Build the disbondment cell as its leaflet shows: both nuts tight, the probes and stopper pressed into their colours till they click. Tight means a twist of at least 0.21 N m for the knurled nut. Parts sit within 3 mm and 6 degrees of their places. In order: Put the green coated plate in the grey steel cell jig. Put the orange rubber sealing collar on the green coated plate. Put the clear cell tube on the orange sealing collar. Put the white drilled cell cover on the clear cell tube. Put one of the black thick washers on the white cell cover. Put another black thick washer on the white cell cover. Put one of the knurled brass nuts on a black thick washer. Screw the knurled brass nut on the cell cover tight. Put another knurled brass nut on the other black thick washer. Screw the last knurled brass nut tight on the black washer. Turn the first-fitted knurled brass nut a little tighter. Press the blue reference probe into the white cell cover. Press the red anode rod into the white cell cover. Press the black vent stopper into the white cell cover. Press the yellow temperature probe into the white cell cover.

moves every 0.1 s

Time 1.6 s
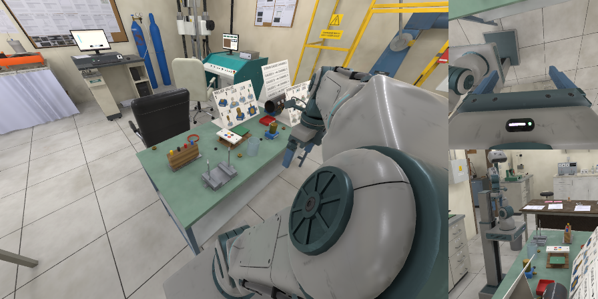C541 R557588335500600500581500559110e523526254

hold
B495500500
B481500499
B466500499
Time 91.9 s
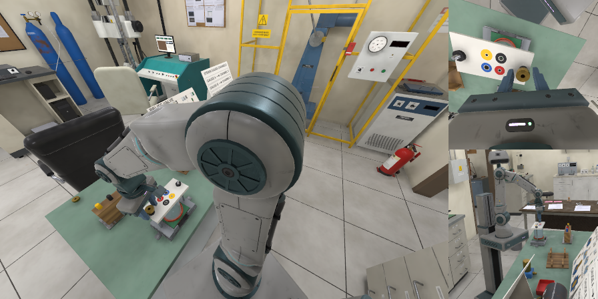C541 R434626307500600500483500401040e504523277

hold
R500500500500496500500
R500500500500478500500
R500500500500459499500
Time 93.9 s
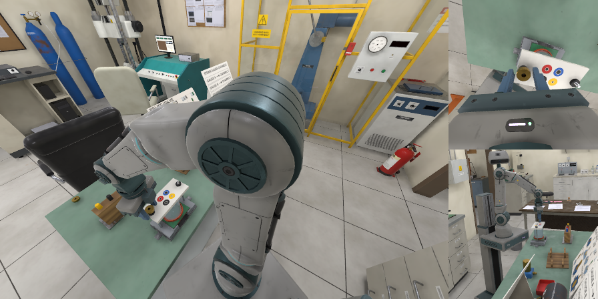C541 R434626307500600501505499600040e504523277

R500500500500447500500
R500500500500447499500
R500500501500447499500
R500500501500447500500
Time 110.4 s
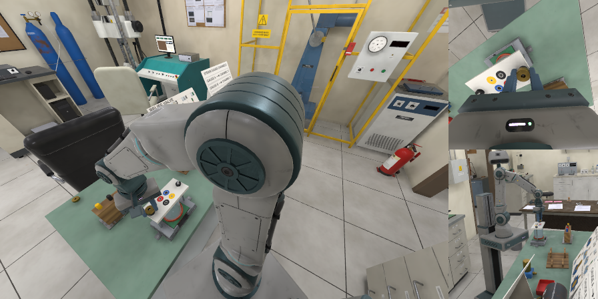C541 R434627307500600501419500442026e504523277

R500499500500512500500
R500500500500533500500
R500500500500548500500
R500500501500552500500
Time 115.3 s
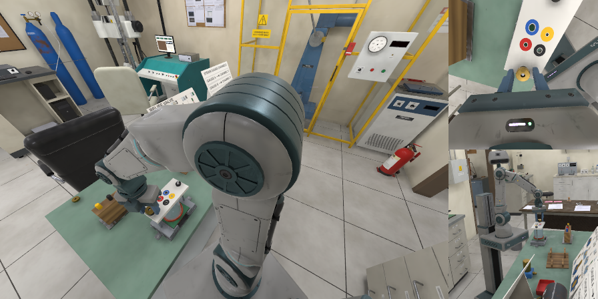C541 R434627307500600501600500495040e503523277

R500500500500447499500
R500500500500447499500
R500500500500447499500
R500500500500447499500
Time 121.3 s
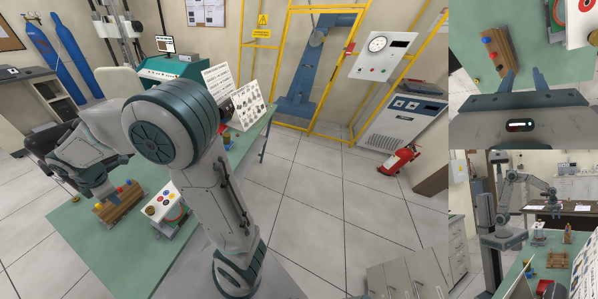C541 R398623318490599511577515438043e481528291

R462509511505482501500
R462510511506481501500
R462510511506481501500
R462509511506482501500
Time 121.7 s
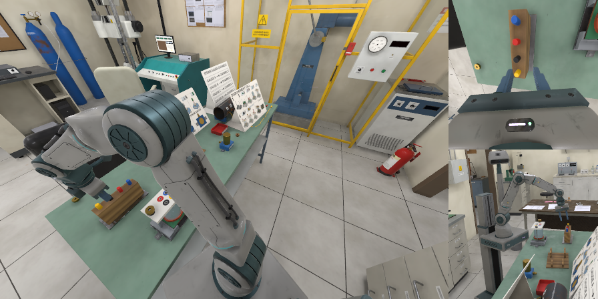C541 R382627323485598515591519463043e469534297

R462509511506482501503
R462509511506482500500
R462509511507482500500
R463509511507483500500
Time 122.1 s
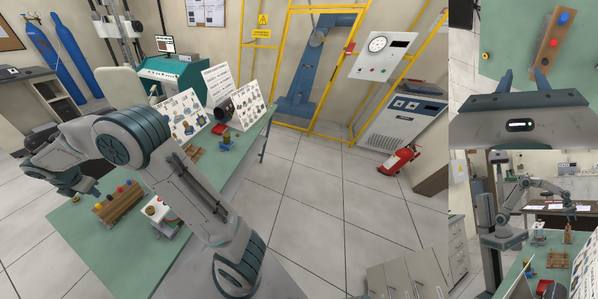C541 R365631328481596519597521491046e457542302

R463509511507483499500
R462510511507482499500
R462511511507482499503
R463511510508483499500
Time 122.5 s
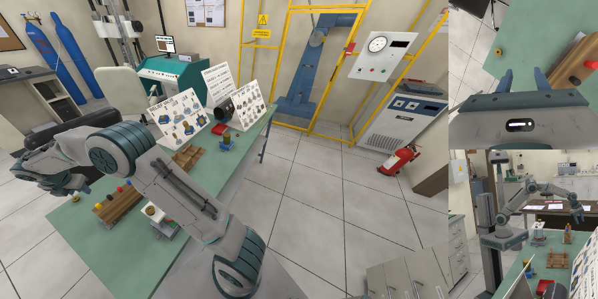C541 R349636333477594523596519518049e445553306

R464512510508483499500
R464514510508483499500
R464515511508483499500
R465517510509483498500
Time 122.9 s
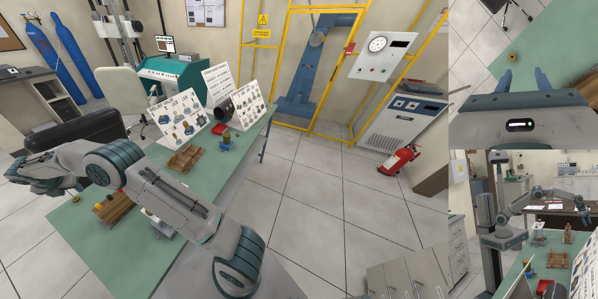C541 R334641337472592527589514544049e434567307

R467520509509483498500
R470524508509483498500
R475526507508484498500
R484526504507487498500
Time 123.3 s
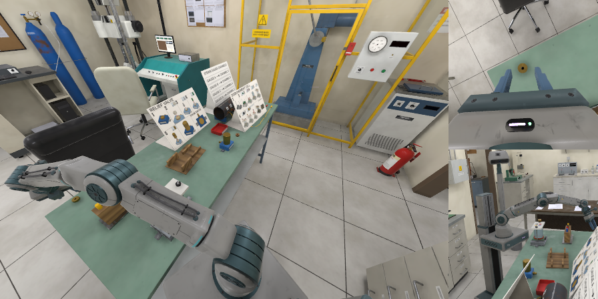C541 R321651341468590531576504565049e425584307

R492522502505491499500
R497512500
R499504500
hold
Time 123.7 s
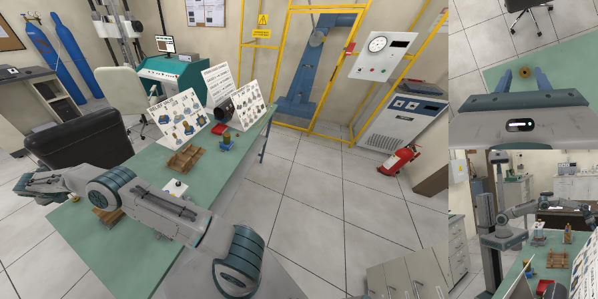C541 R319658341467588533570500571049e423588307

hold
hold
R500505502
R499510504
R499513504
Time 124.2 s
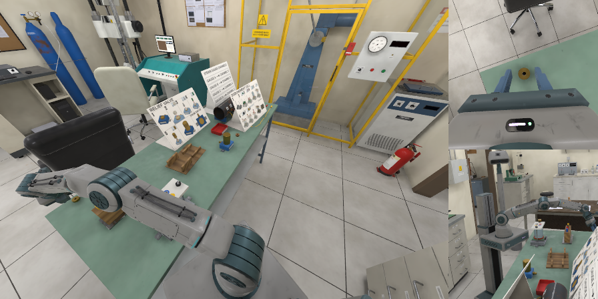C541 R318660342467588533571500571049e423590307

R499512503
R500512501501499500500
R500511501
R500509500500500500500
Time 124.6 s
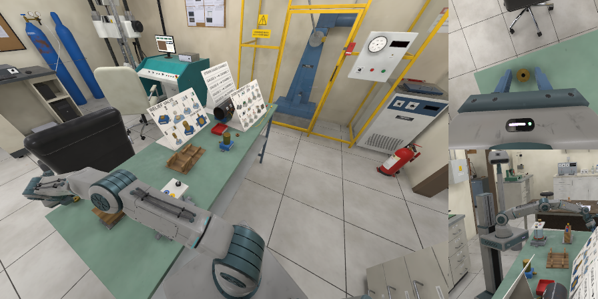C541 R318665343467588533570500571049e422593307

R500505500
hold
R500501500
R500500500500500500460
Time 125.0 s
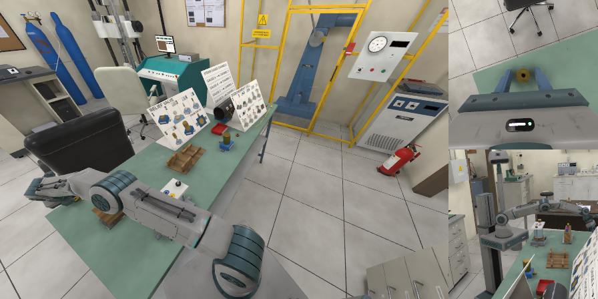C541 R318666343466588533570500571048e422594307

R500500500500500500460
R500500500500500500466
hold
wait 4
R502491500500498500500
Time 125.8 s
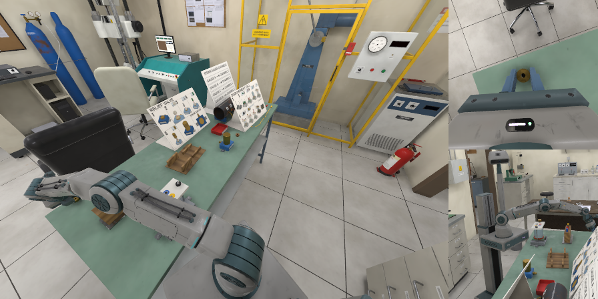C541 R318666343467588533570500571028e422594307

R505482500500495500500
R516474500500490500500e519463515
R527474499500486500500e530450521
R536473499499483500500
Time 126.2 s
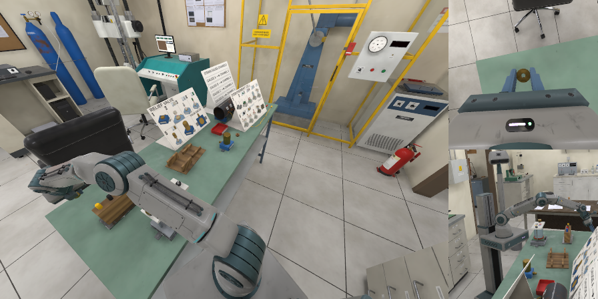C541 R326656342461588528557500582028e429579312

R540475498499482499500
R543478498499481499500
R544479497499481499500
R544480498499481499500
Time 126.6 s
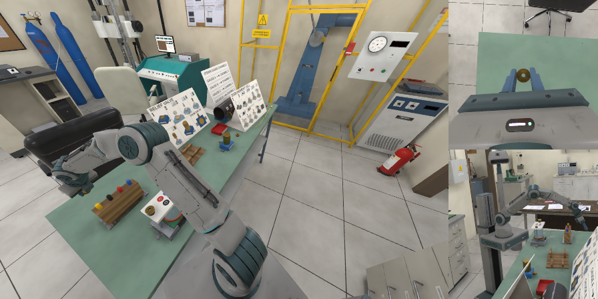C541 R344646341455588516533500595028e448560321

R544481498499481499500
R545482498499481500500
R546481498499481500500
R545481497499481499500
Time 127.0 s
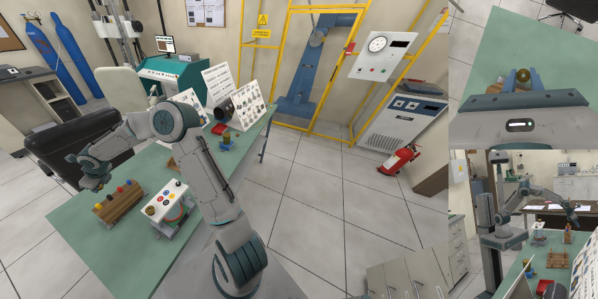C541 R363638340453588503505500600028e468550329

R545482497499481499500e549493522
R545482498499481499500e550497521
R546481499499481500500e550499519
R546482498499481500500e549501516
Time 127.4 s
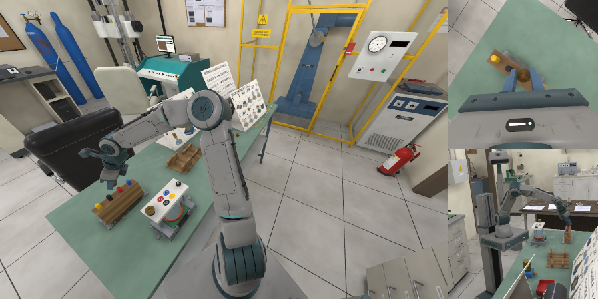C541 R383630339454588490478499597028e489548337

R546482498499481500500e548504514
R546481498499481499500e546506513
R546481498499480499500
R546481498499480500500
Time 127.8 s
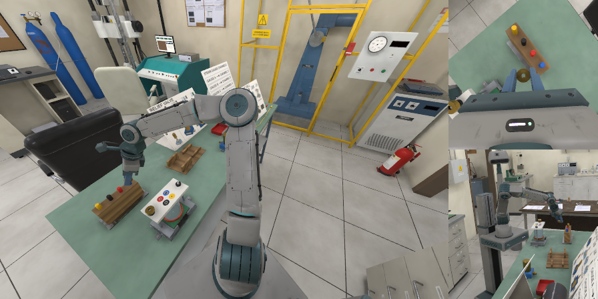C541 R400623338458588479454499589028e509549342

R546482498499481500500
R547481498499481499500
R547482498499481499500
R547482499499481500500
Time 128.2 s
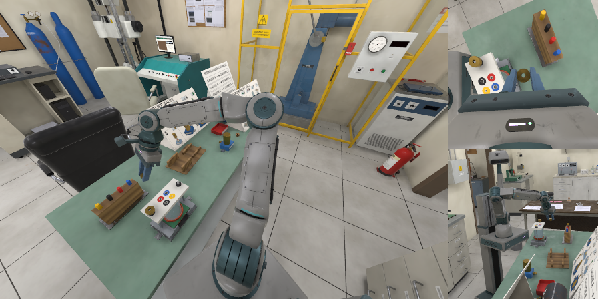C541 R422615337467589468429499571028e526553343

R548483499499481500500e535517504
R549485499498480499500
R548487499498481499500
R541492499499484500500
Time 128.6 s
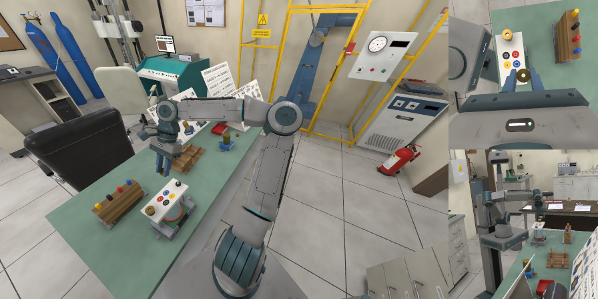C541 R442609336477588459413500549028e540559343

R533497499499487500500
R521502500499491500500
R511505501499495500500
R505509500500497499500
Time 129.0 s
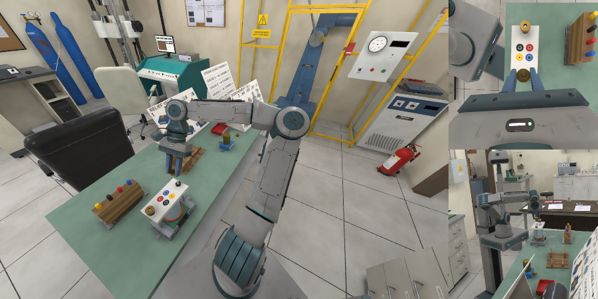C541 R450611336482588456408500538028e547563344

R502512500
R500508500
hold
R500500500
hold
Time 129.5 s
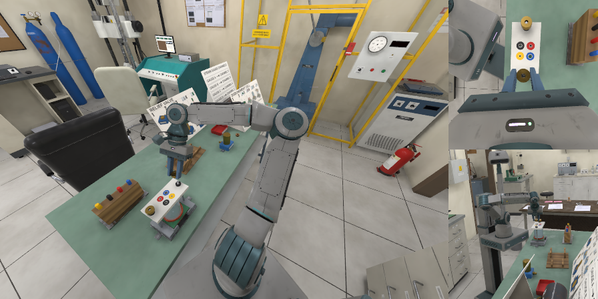C541 R450613336483588457407500538028e547564344

R500501500
R501508500
R501515501
R500517501
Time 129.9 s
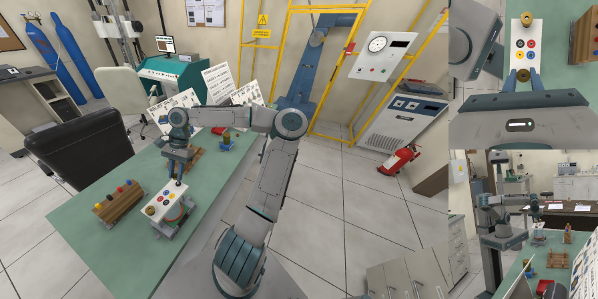C541 R451617336483588456407501538028e547565345

R500514500
R500511499
R500508500
R500505501
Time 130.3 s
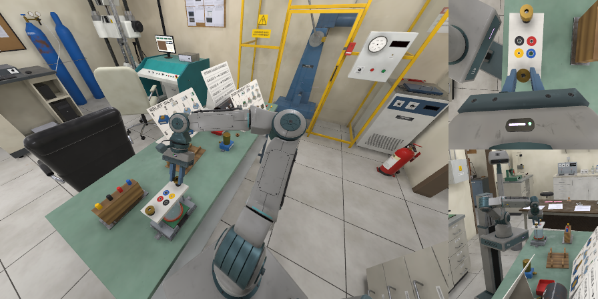C541 R450622336483588456407500538028e547567346

hold
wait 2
R500501500
R500503500
hold
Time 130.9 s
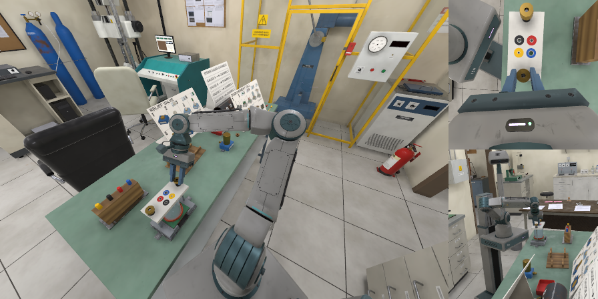C541 R450623336483588456407500538028e547567347

R500501501500499500512
hold
R500500500500500500500
hold
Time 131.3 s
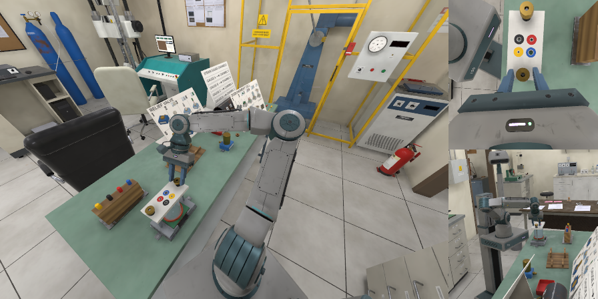C541 R450623336483588456407500537040e547568347

R501500500501500500500
R500500501506500498500
R500501501511500495500
R500501500514500494500
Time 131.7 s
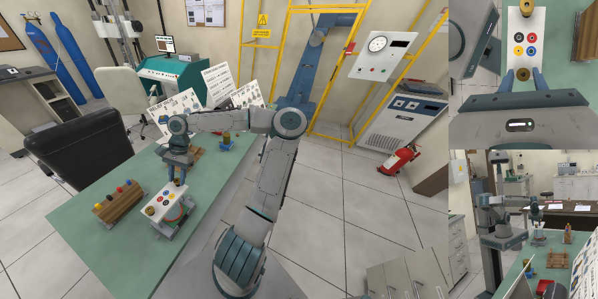C541 R450624336486592464407500537040e546563344

R500501501514500495500
R501500501514500495500
R501500502514500494500
R501500501514500494500
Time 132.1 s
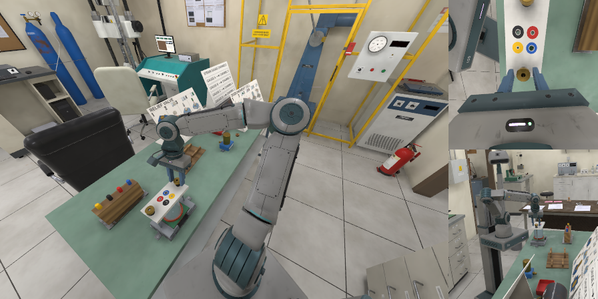C541 R451624337493598484407500537040e541553337

R500500501513500495500
R500500501510500496500
R500500501507500497500
hold
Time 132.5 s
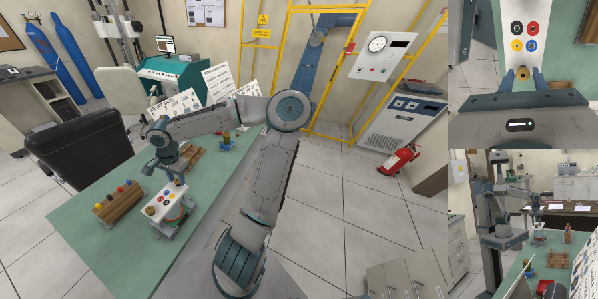C541 R451624337500600499407500538040e536546331

hold
hold
R500500500500478500500
R500500500500456500500
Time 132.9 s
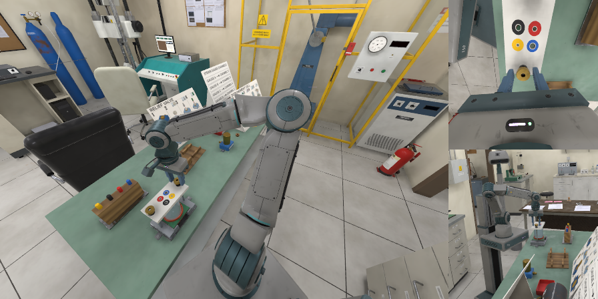C541 R451624337500600500404500526040e537547334

R500501501500447500500e506535534
R500500500500451500500
R499500499500469500500
hold
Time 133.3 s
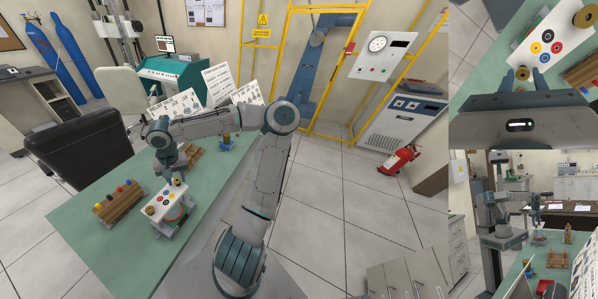C541 R451624337500600500407500462040e538559345

hold
R500500500500500500500
hold
hold
R500500500500500500460
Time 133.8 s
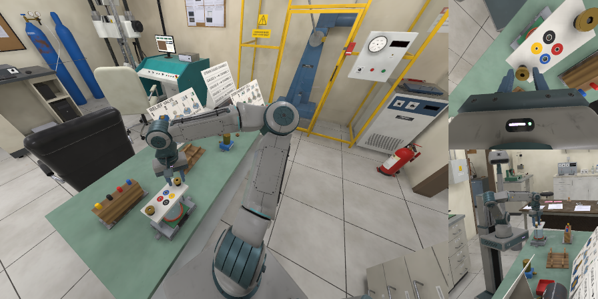C541 R451624337500600500408500461040e538559345

hold
hold
hold
R499500499500504500500
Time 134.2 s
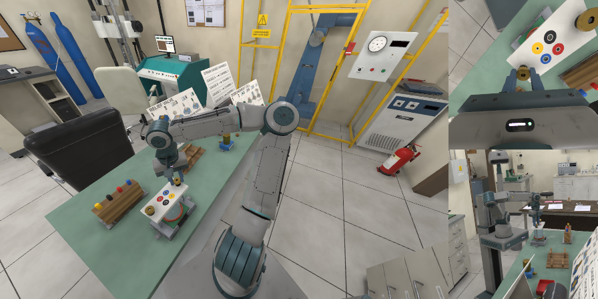C541 R451624337500600500408500461028e538559345

R499500499500523500500
R499499499500543501500
R499499499500553500500
R500499500500555500500
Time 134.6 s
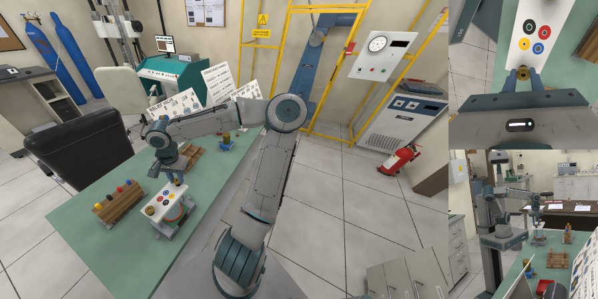C541 R451624337500600500402500522028e537550336

R500499500501555500500
R500499500501555500500
R500499500501555500500
R500498500501555500500
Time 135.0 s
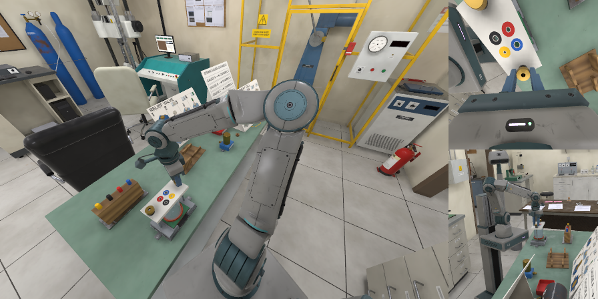C541 R451624337500600500449500586028e532537321

R501498500501554500500
R501498500501554500500
R501498500501555500500
R501498500501555500500
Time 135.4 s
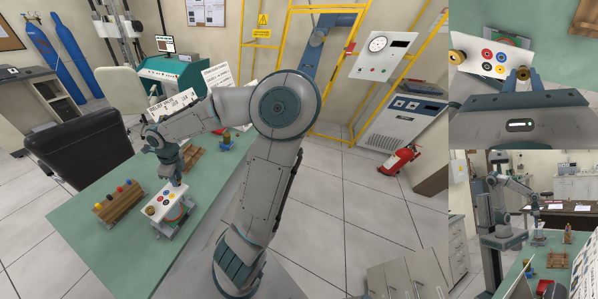C541 R451625337500600500527501596028e523528304

R501497499501554500500
R501497499500554499500
R501497499500555499500
R501497499500555499500
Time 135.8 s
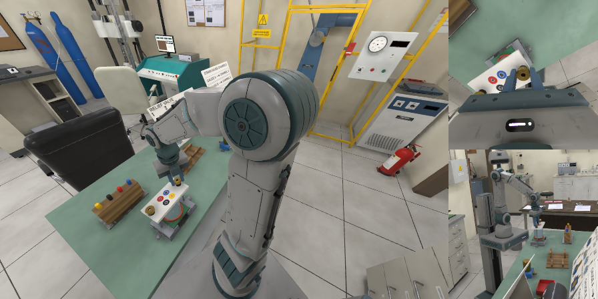C541 R451625337500600500583500555028e511523289

R501497499500554500500
R501497499500554500500
R501497499500555500500
R501497499500555500500
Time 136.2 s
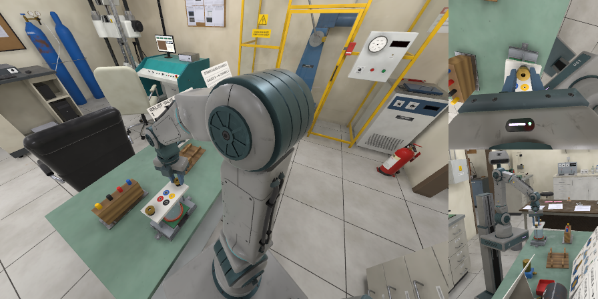C541 R451625337500600500595500468028e508523285

R501497499500554500500
R501497499500554500500
R501497499500555500500
R501497500500555500500
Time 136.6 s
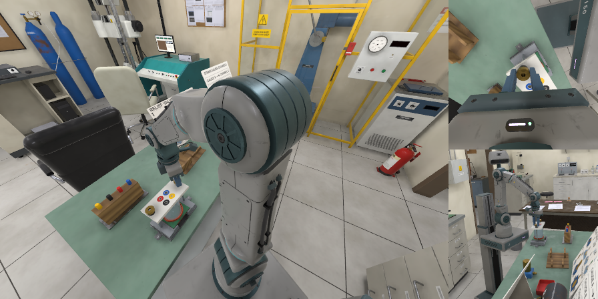C541 R451625337500600500551500414028e507523284

R501497500500554500500e500499498
R501497500500554500500
R501497500500555500500
R501497500500551500500
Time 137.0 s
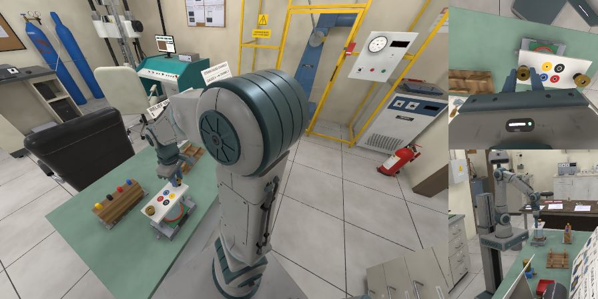C541 R451625337500600500473500404028e505523284

R501497500500532500500
R501497500500512500500
hold
hold
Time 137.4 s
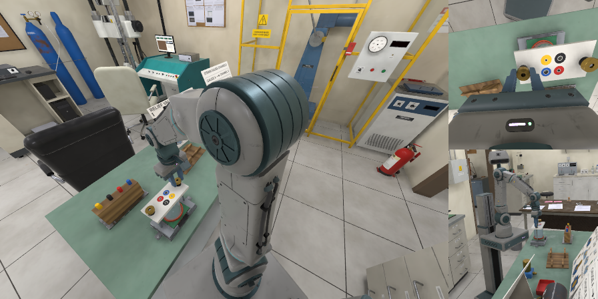C541 R451625337500600499446500416028e505523284

R501500500500500500500
hold
hold
hold
R500500500500500500500
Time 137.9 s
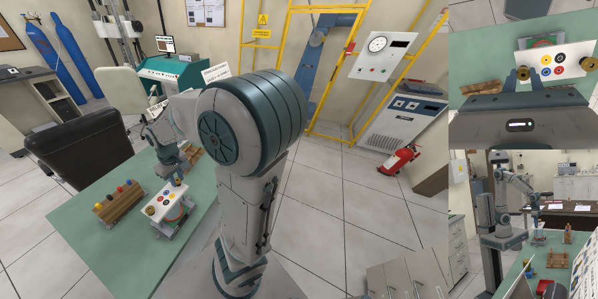C541 R451625337500600499446500416028e505523284

hold
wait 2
R500500500500500500512
hold
hold
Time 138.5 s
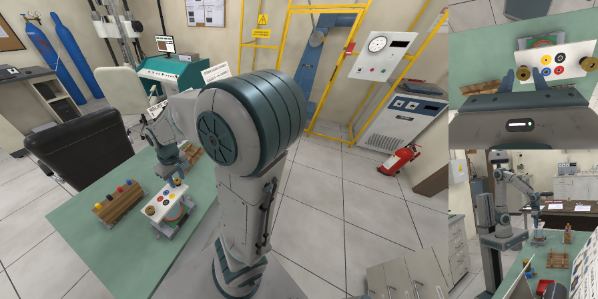C541 R451625337500600499446500416040e505523283

R501499500500485500500
R501497500500464500500
R501497500500451500500
R500499500500447500500e504500502
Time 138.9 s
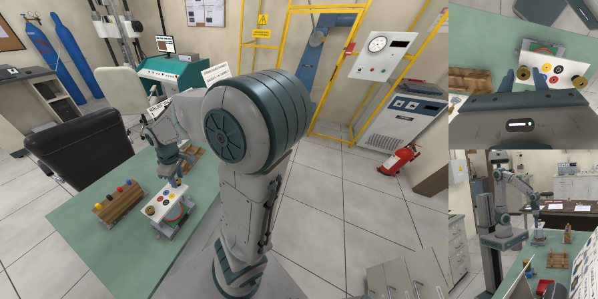C541 R451624337500600500487500401040e507523285

R500500500500447500500
R500500500500447500500e501500501
R500500500500447500500
R500500500500447500500
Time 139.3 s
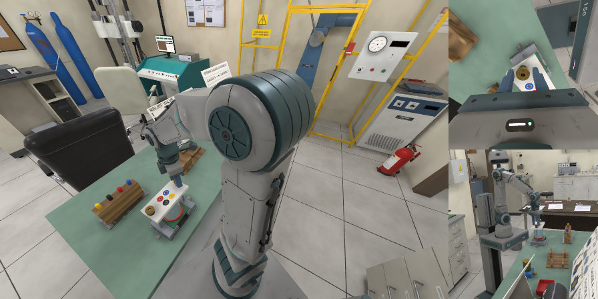C541 R451625337500600500561500420040e508523285

R500500500500447500500e505501506
R500500500500447500500
R500500500500447499500
R500500500500447499500
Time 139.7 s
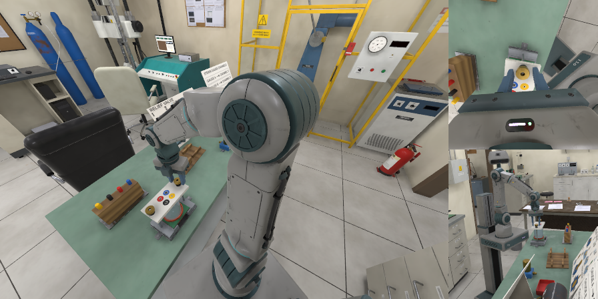C541 R451625337500600500599500487040e512523290

R500500500500447500500
R500500500499447500500e526510533
R500500500499447500500
R499501500500447500500
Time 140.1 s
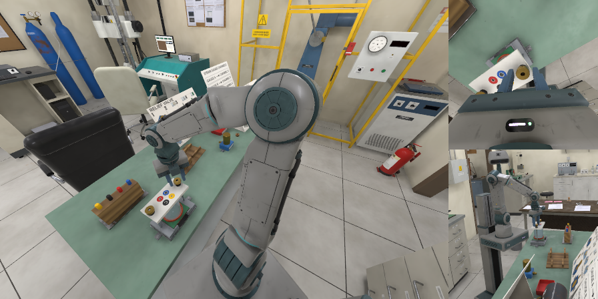C541 R451624337500600500579500561040e523528303

R500501500500447500500
R500500500500447499500
R499500500500447500500
R499501500500448500500
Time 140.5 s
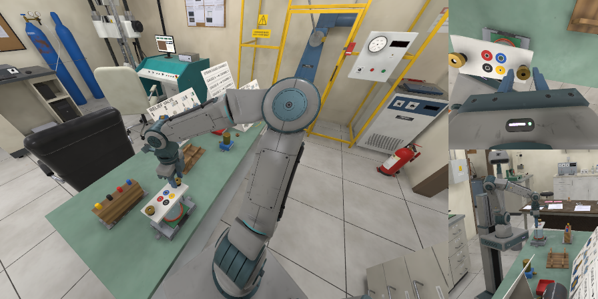C541 R451624337500600500512500599040e532536319

R500501500500448500500
R500500499500447500500e512530538
R500500499500447500500
R500501500500447500500
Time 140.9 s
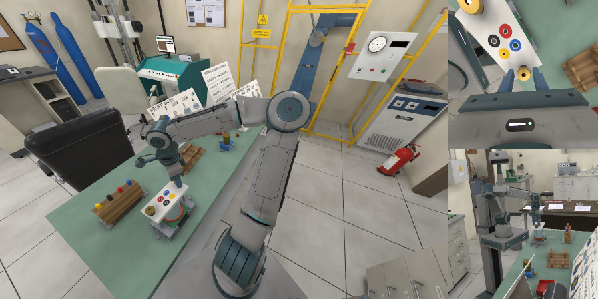C541 R451625337500600500439500579040e537549335

R499500499500447499500
R499500499500447499500e500534530
R499500500500448500500
R500501500499448500500
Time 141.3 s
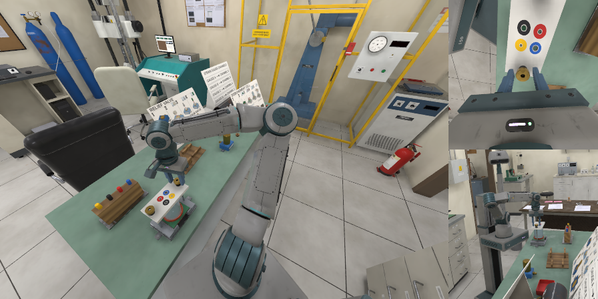C541 R451624337500600500401500513040e538563348

R500500500500461500500
R500500500500482500500
hold
R500500500500500500500
